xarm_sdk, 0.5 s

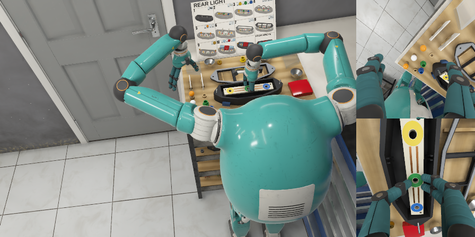R 389 10 949, 13 3 -99, 99 2 13, 18, tips 0 -17 144, 12 19 146, -12 19 146. L 391 299 1060, -2 1 -100, 64 -77 -1, 126, tips 0 76 146, 12 -74 147, -12 -74 147. Base. Camera -637 251 2099, 61 7 -79, -5 -99 -12
right.set_servo_cartesian([389.0, 10.3, 949.0, 172.7, -1.8, 91.3])
right.set_gripper_position(123)
right.move_thumb(0.0, -16.6, 144.2)
right.move_index(11.5, 18.8, 145.9)
right.move_middle(-11.5, 18.7, 146.1)
left.set_servo_cartesian([390.7, 298.8, 1060.1, -179.1, 0.6, 39.8])
left.set_gripper_position(850)
left.move_thumb(0.0, 75.5, 145.8)
left.move_index(11.5, -74.4, 146.8)
left.move_middle(-11.5, -74.3, 147.1)
base.move(0.0, 0.0, 0.0)

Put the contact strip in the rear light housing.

right.set_servo_cartesian([389.7, 10.1, 934.4, 172.3, -2.1, 91.3])
right.set_gripper_position(26)
right.move_thumb(0.0, 11.4, 128.2)
right.move_index(11.5, -4.2, 135.9)
right.move_middle(-11.5, -4.3, 136.1)
left.set_servo_cartesian([390.6, 299.0, 1060.1, -179.1, 0.6, 39.8])
left.move_thumb(0.0, 75.4, 145.8)
left.move_index(11.5, -73.9, 146.9)
left.move_middle(-11.5, -74.2, 147.2)
base.move(0.0, 0.1, 0.0)
